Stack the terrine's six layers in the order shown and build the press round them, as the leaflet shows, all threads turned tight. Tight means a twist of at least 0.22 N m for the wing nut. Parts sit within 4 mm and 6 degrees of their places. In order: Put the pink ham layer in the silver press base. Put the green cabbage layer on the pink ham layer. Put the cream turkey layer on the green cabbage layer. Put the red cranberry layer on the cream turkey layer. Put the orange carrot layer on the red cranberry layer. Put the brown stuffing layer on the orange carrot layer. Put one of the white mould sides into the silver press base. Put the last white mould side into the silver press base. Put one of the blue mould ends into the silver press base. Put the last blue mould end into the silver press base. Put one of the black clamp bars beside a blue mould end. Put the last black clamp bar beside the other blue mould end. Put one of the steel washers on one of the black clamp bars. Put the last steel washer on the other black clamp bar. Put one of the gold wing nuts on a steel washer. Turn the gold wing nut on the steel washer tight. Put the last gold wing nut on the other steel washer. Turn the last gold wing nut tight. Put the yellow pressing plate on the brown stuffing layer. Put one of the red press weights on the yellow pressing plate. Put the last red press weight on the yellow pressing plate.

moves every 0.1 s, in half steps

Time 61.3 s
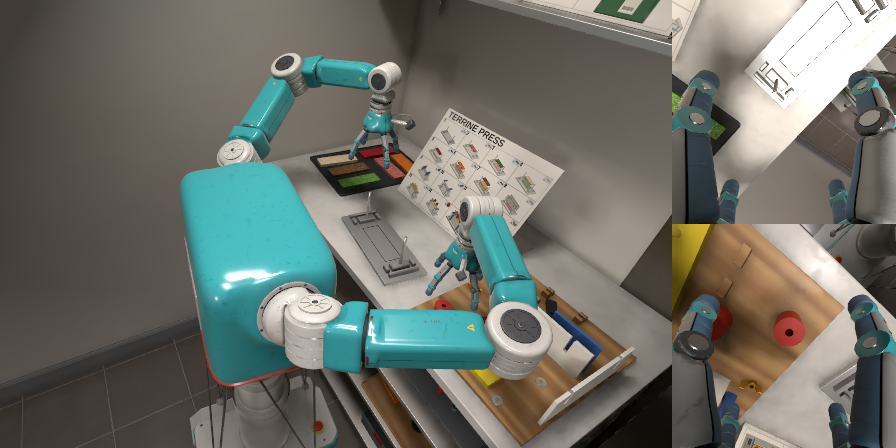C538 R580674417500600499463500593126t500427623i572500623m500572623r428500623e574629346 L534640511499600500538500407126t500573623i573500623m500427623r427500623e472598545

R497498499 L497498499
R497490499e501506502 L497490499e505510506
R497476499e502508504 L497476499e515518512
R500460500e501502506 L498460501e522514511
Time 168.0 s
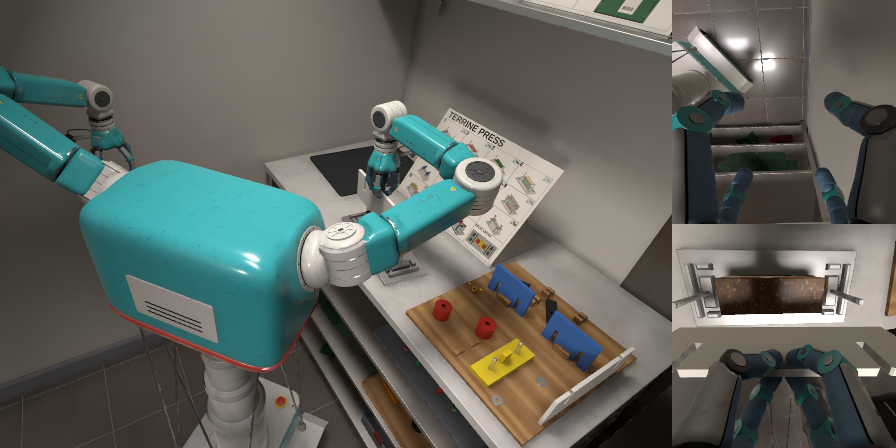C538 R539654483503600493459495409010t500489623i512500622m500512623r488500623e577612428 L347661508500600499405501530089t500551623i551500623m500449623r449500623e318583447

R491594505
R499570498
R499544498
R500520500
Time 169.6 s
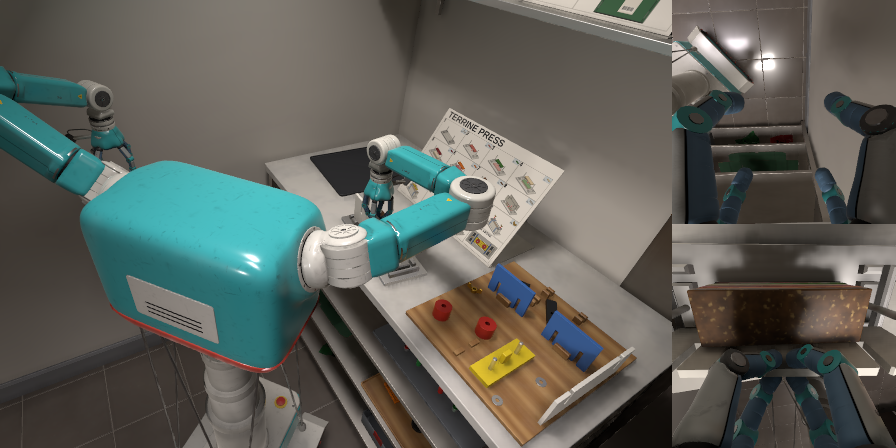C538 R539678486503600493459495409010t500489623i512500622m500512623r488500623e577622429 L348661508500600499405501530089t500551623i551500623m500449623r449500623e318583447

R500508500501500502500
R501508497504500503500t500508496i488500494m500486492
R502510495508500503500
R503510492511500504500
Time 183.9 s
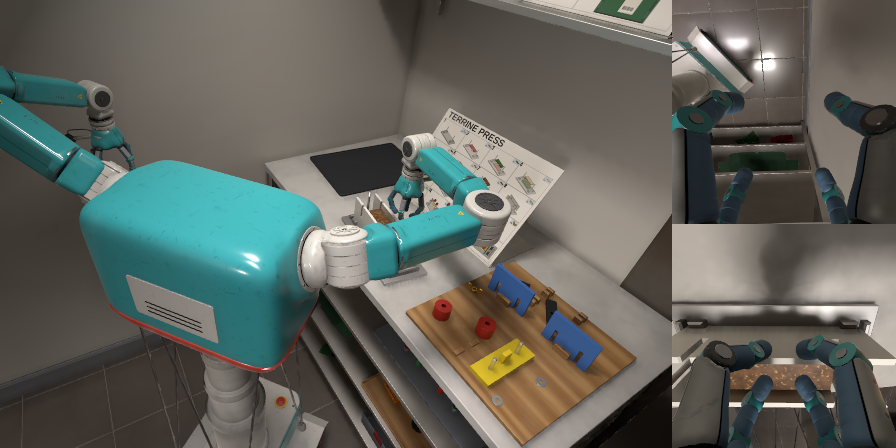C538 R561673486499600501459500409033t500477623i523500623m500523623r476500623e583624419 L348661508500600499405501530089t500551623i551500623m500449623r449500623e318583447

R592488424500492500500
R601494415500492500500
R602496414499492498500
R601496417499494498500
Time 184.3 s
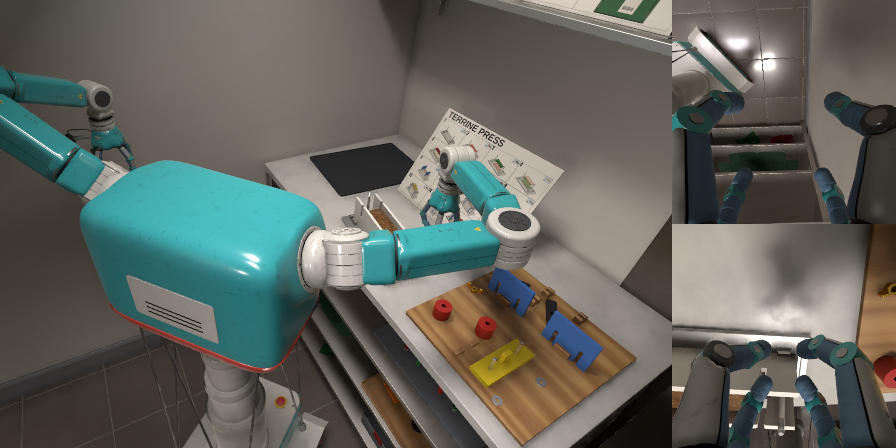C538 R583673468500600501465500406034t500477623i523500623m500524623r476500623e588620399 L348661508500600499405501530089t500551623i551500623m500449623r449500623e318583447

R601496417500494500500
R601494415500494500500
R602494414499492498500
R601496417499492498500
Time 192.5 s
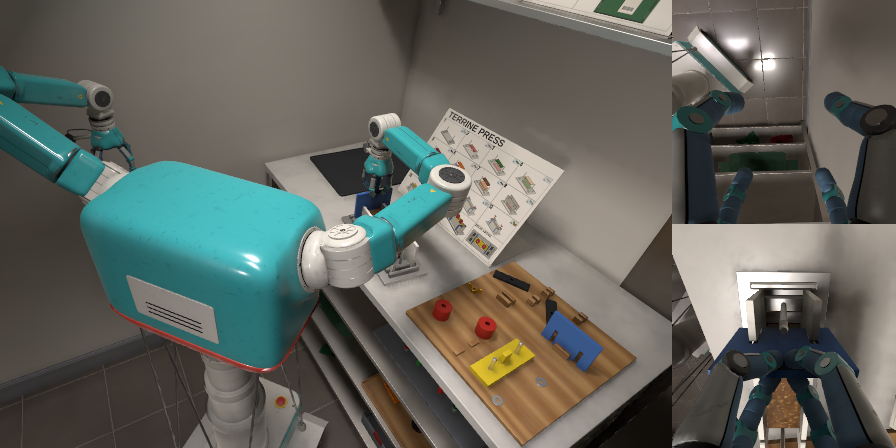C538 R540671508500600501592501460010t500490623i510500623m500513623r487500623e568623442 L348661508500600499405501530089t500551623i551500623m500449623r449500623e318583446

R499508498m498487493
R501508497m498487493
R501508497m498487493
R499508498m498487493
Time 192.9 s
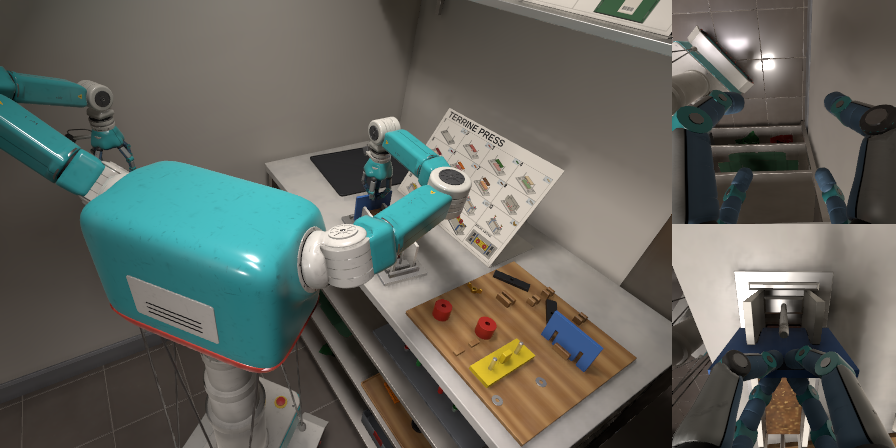C538 R540674508500600501592501460010t500490623i510500623m500513623r487500623e568625442 L348661508500600499405501530089t500551623i551500623m500449623r449500623e318583446

R499508498m498487493
R500508500m498487493
R500508500m498487493
R499508498m498487493
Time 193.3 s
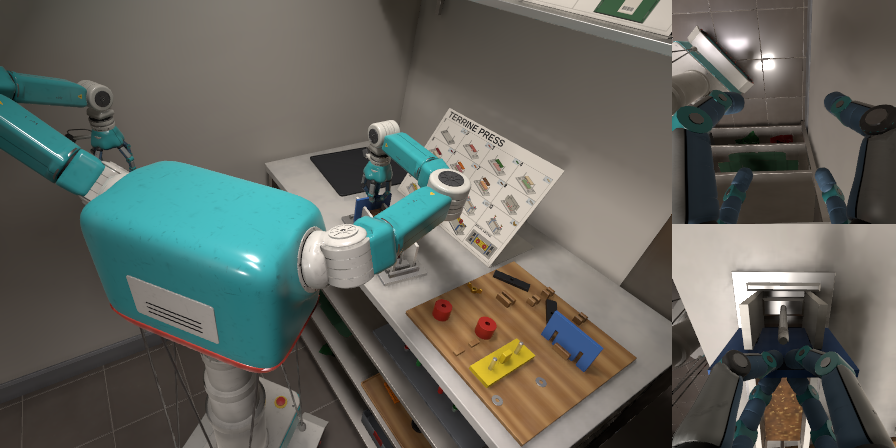C538 R540676508500600501592500460010t500490623i510500623m500513623r487500623e568626442 L348661508500600499405501530089t500551623i551500623m500449623r449500623e318583446

R499508498m498487493
R499508498m498487493
R499508498m498487493
R499508498m498487493
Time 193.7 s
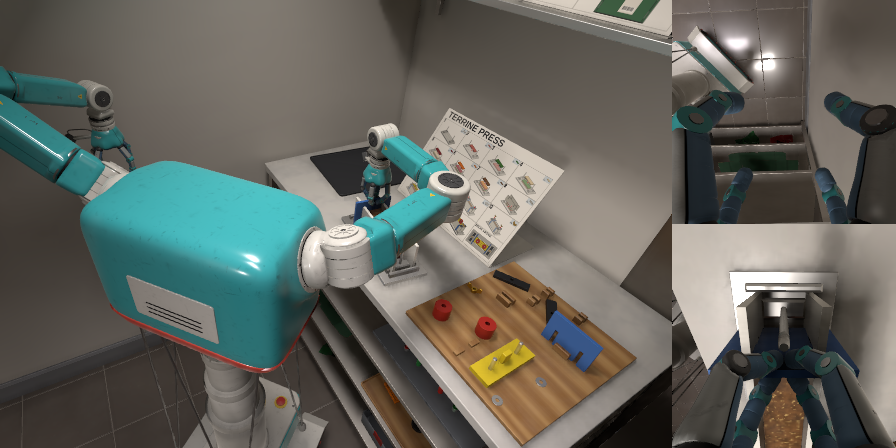C538 R540678508500600501592501460010t500490623i510500623m500513623r487500623e568627442 L348661508500600499405501530089t500551623i551500623m500449623r449500623e318583446

R499508498m498487493r514500493
R500508500m498487493
R500508500m498487493
R500508500499500498500m498487493
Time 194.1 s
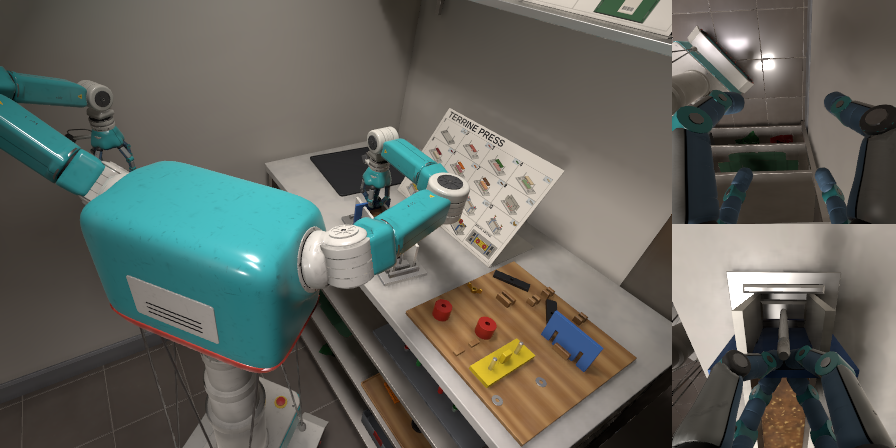C538 R540681508500600501592501460010t500489623i510500623m500513623r487500623e568628442 L348661508500600499405501530089t500551623i551500623m500449623r449500623e318583446

R499508498497500499500m498487493
R499508498497500499500m498487493
Rm498487493
R499496498m498487493r513500493
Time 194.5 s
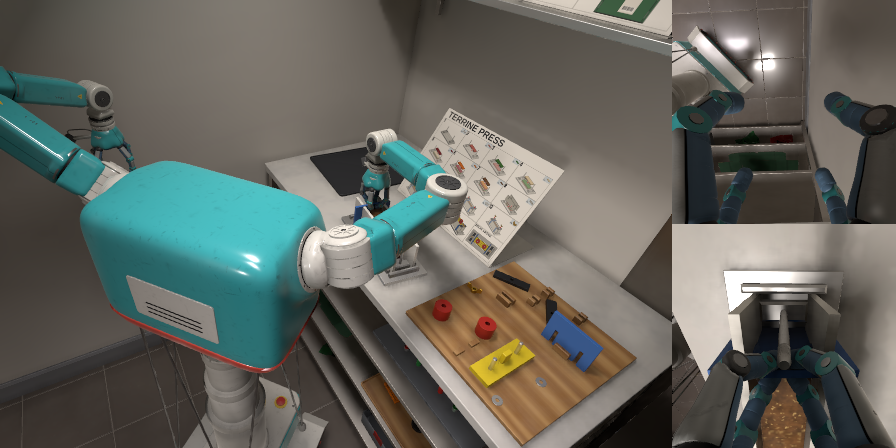C538 R540683508501600500592499460010t500489623i510500623m500513623r487500623e568629443 L348661508500600499405501530089t500551623i551500623m500449623r449500623e318583446

Rm498487494
Rm498487494r514500493
Rt499508496m498487494
Rt499508496m498487493
R500498500t499508496m498487493
Rm498488493r513500493
Rt500504498i494500497m499494497r506500497
Rt500499500i501500500m500500501r499500500
Rt500498500i502500500m500502500r498500500
Rt500497500i503500500m500503500r498500500
Rt500496500i503500500m500504500r497500500
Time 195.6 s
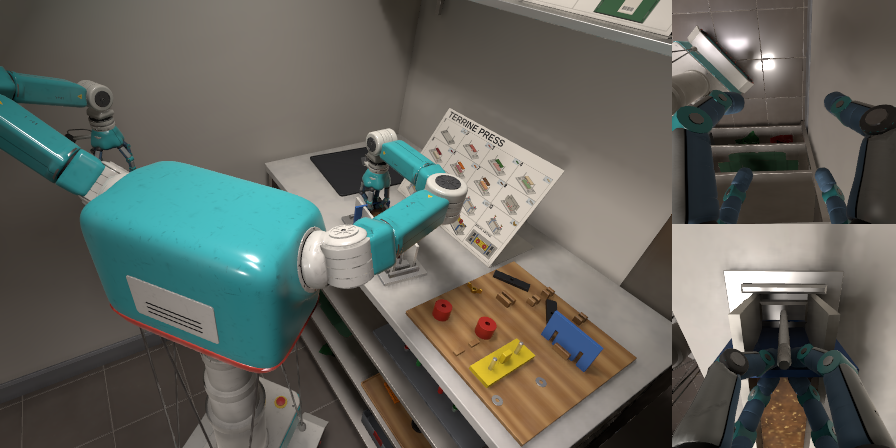C538 R540683508501600500592499460014t500487623i513500623m500515623r485500623e568629443 L348661508500600499405501530089t500551623i551500623m500449623r449500623e318583446

Rt500494500i506500500m500505500r495500500
hold
Rm500501500r498500500
hold
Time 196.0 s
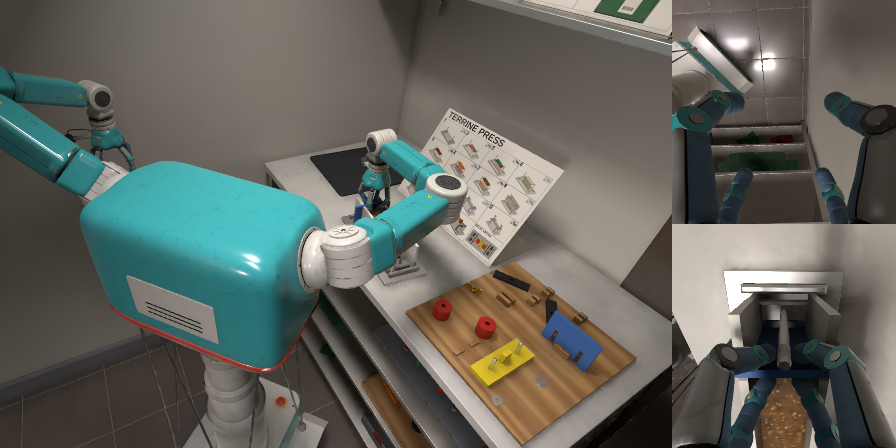C538 R540683508501600500592499460024t500481623i518500623m500519623r481500623e568629443 L348661508500600499405501530089t500551623i551500623m500449623r449500623e318583446

hold
R499484498
R499466498t500499500i501500500m500501500r499500500
R514458484500504500500t500495500i505500500m500505500r495500500
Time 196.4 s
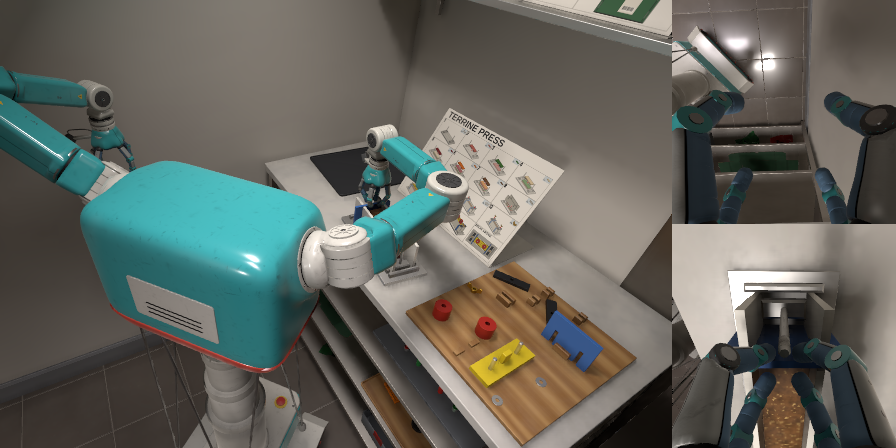C538 R539680508501600500592499460024t500481623i519500623m500519623r481500623e568627443 L348661508500600499405501530089t500551623i551500623m500449623r449500623e318583446

R536464461500510500500
R560474436500520500500
R577486418500530500500
R584494410500534500500
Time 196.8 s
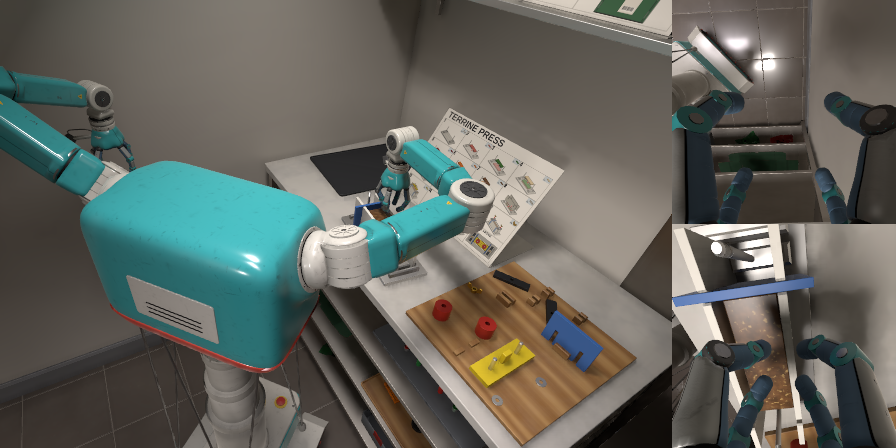C538 R554674494501600500583499444033t500476623i523500623m500523623r476500623e577624430 L348661508500600499405501530089t500551623i551500623m500449623r449500623e318583447

R585496407500534500500
R587494406500534500500
R587494406500534500500
R586494409500532500500
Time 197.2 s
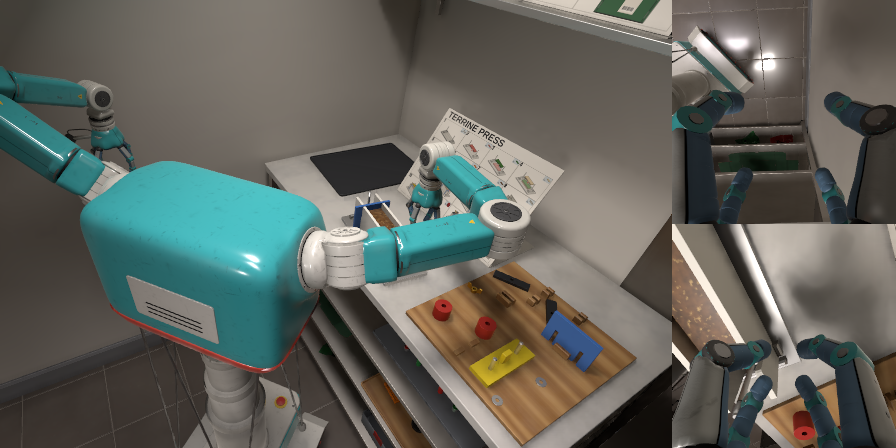C538 R572674474501600500566500425033t500476623i524500623m500524623r476500623e587621406 L348661508500600499405501530089t500551623i551500623m500449623r449500623e318583447

R586496409500532500500
R586496409498532501500
R587496406498532501500
R587496406500532500500
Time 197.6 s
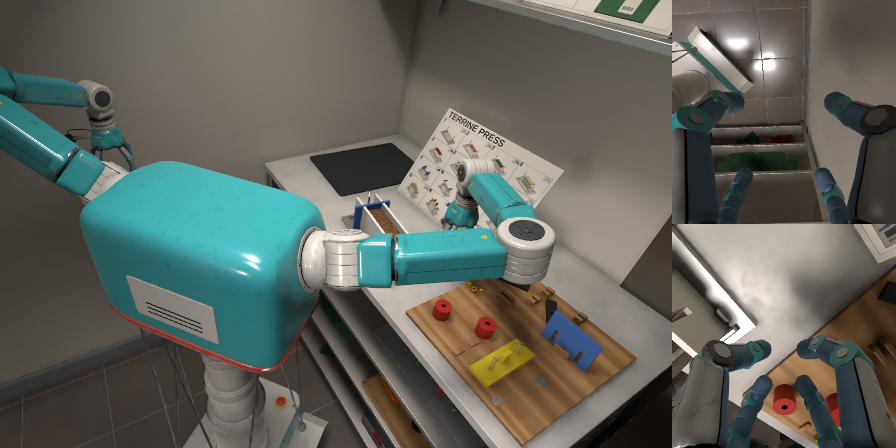C538 R591673454500600500546499411033t500476623i524500623m500524623r476500623e588615385 L348661508500600499405501530089t500551623i551500623m500449623r449500623e318583447

R585496407500534500500
R586496409500534500500
R588496408499532498500
R588496408499532498500
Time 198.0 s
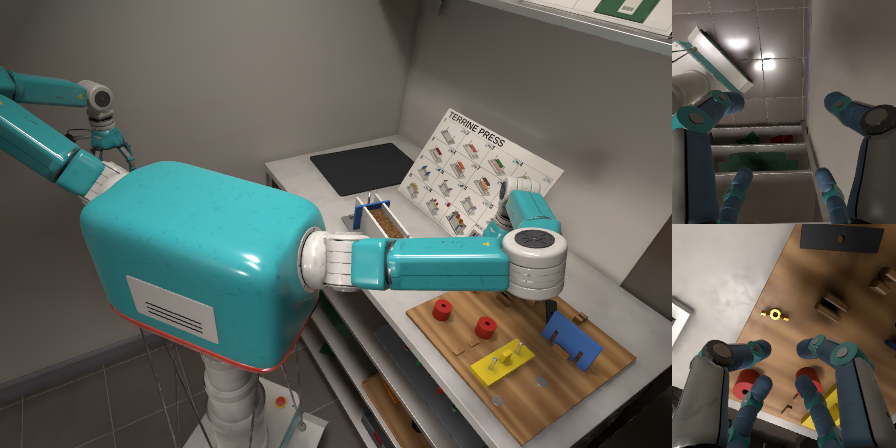C538 R610673434501600499523499403034t500476623i524500623m500524623r476500623e584609369 L348661508500600499405501530089t500551623i551500623m500449623r449500623e318583447

R586494409500532500500
R586496409500532500500
R588496408500532500500
R587496406500534500500
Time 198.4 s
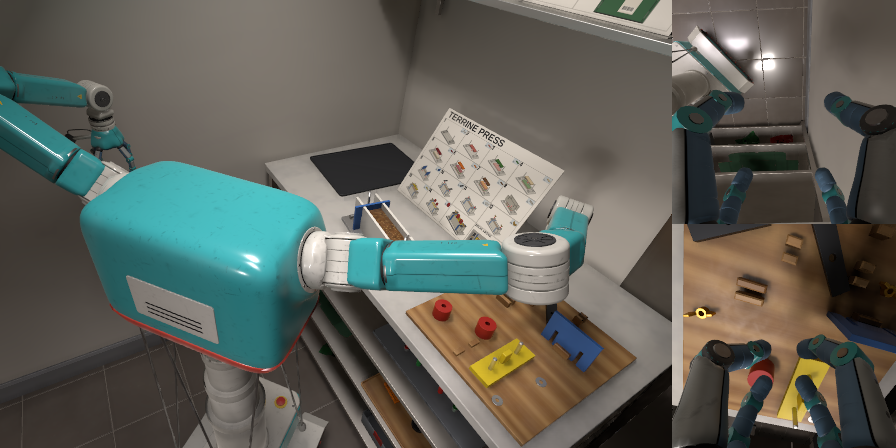C538 R629672414501600500499500400034t500476623i524500623m500524623r476500623e581605363 L348661508500600499405501530089t500551623i551500623m500449623r449500623e318583447

R586496409500534500500
R582498414499532498500
R573502423499530498500
R553510442500522500500
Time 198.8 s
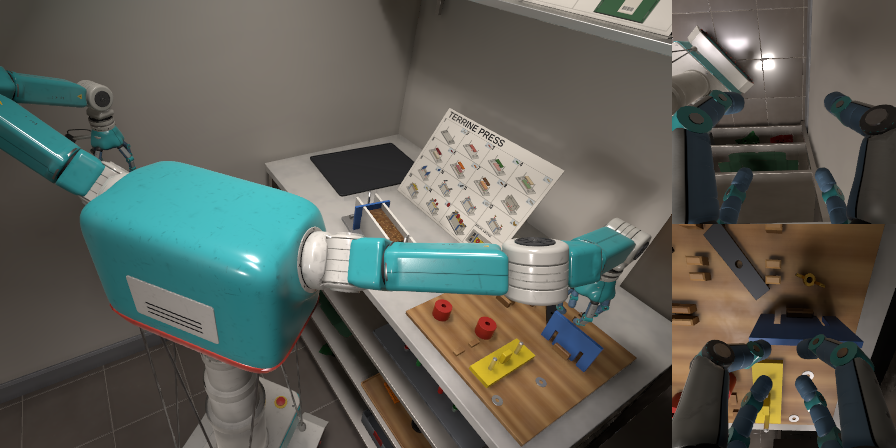C538 R646672396501600499475500403034t500476623i524500623m500524623r476500623e582607364 L348661508500600499405501530089t500551623i551500623m500449623r449500623e318583446

R530518467
R513516486
R504506495
hold
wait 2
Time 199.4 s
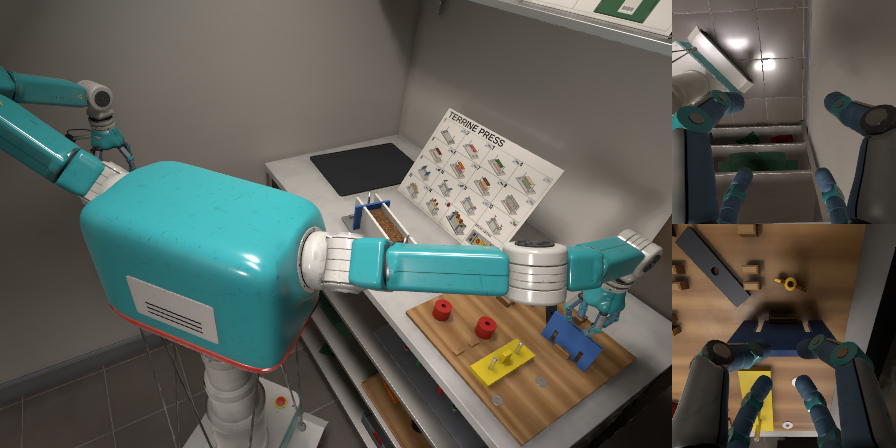C538 R649675393501600500474500404034t500476623i524500623m500524623r476500623e583610365 L348661508500600499405501530089t500551623i551500623m500449623r449500623e318583446

R500500500
R500512500
R498526501
R498530501
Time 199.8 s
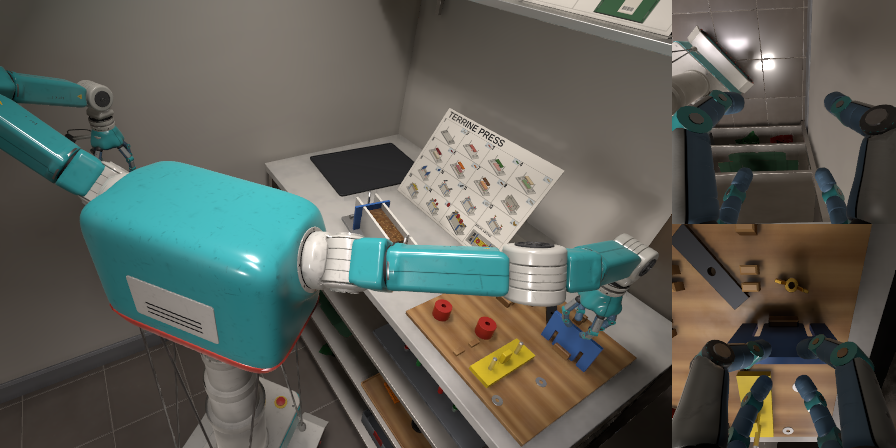C538 R649679394501600500474500404034t500476623i524500623m500524623r476500623e583610366 L348661508500600499405501530089t500551623i551500623m500449623r449500623e318583446

R500528500t500504500i495500500m500495500r504500500
R500516500t500505500r505500500
Rt500505500i495500500m500494500r505500500
Rt500505500i494500500m500494500r505500500
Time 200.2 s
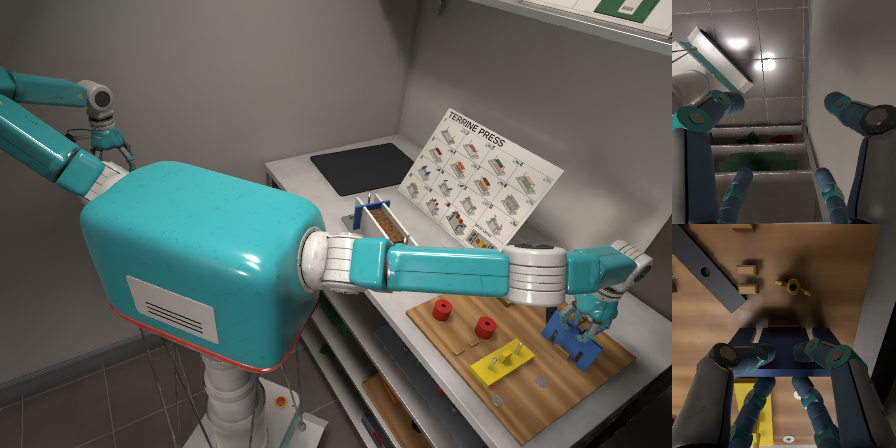C538 R649682394501600500474500404023t500481623i519500623m500519623r481500623e584612366 L348661508500600499405501530089t500551623i551500623m500449623r449500623e318583446

Rt500505500i494500500m500494500r505500500
Rt500505500i494500500m500494500r505500500
Rt500505500i494500500m500494500r505500500
Rt500505500i494500500m500494500r505500500
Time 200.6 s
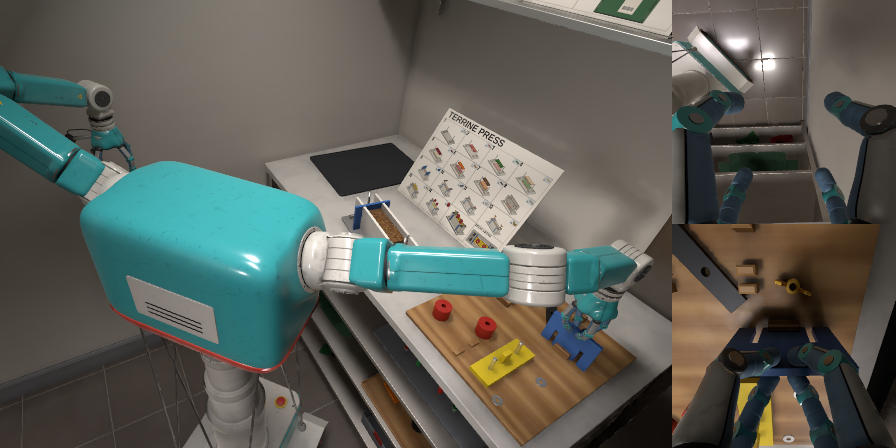C538 R649682394501600499474500404013t500487623i513500624m500513624r485500624e584612366 L348661508500600499405501530089t500551623i551500623m500449623r449500623e318583446

Rt500500499i499500499m500499499r506500500
Rt500503499i494500497m500494497r504500498
Rt500506497i489500494m500489494r509500495
Rt500510495i484500492m500484492r513500492
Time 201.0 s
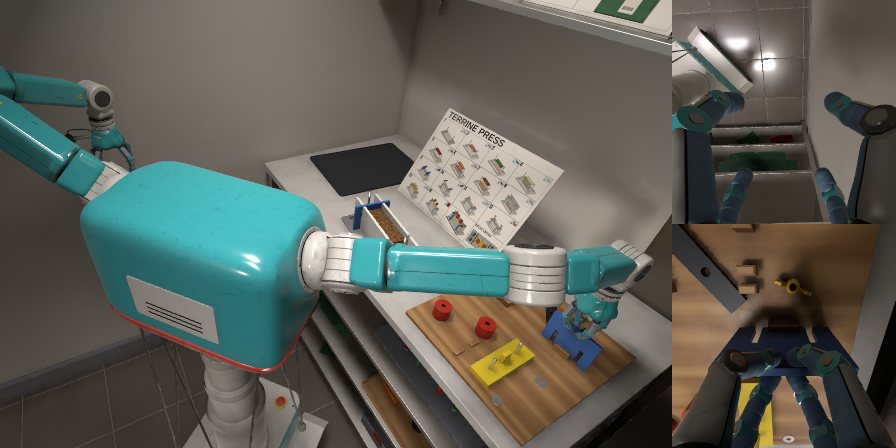C538 R649682394501600500474500404011t500488623i512500624m500512624r488500623e584612366 L348661508500600499405501530089t500551623i551500623m500449623r449500623e318583446

R499494498i485500492m500485492
R499480498
R500464500
R500454500
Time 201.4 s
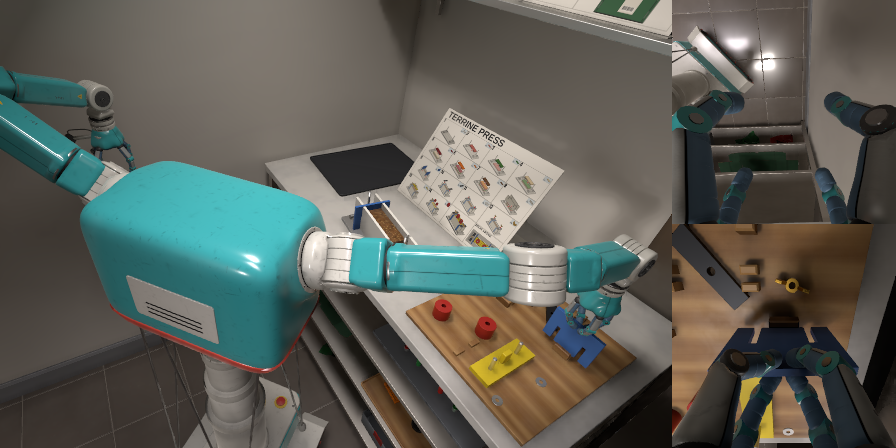C538 R649679394501600499474500404009t500488623i512500623m500512624r488500623e583611366 L348661508500600499405501530089t500551623i551500623m500449623r449500623e318583446

R495452503502502499500
R475458517502510499500
R452464538500522500500
R428466557498538501500
